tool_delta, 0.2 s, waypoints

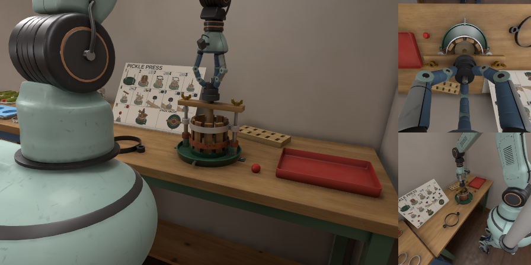R 42 119 840, 0 100 0, -60 0 80, 31, tips 0 -24 146, 21 12 146, -21 11 146. Base. Camera 366, 1 32 95, 100 -2 0

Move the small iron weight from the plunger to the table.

R500500492500500500484t500512495i484490492m517491492 B500500500
